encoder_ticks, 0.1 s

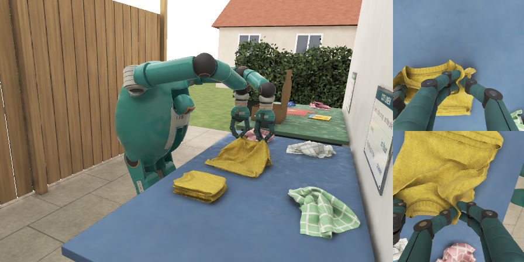R joints 113 25 -97 87 106 -69 -108, 427 60 937, 1 0 -100, -99 -15 -1, 0, tips 0 -10 146, 12 4 147, -12 6 147. L joints 100 36 -87 72 -82 80 47, 547 67 936, 2 2 -100, 99 -16 2, 0, tips 0 10 146, 12 -3 148, -12 -4 146. Torso joints 478. Base. Camera 794 -1176 1290, -42 87 -26, 89 45 4
3334,2335,946,3042,3257,1265,818,0,0,-10,146,12,4,147,-12,6,147,3190,2452,1059,2864,1115,2957,2577,0,0,10,146,12,-3,148,-12,-4,146,478,0,0,2048

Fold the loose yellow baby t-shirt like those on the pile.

3372,2379,970,3077,3297,1230,821,0,0,15,131,12,-14,137,-12,-15,136,3231,2449,1075,2867,1141,2995,2597,0,0,-16,132,12,18,136,-12,15,136,478,0,0,2048
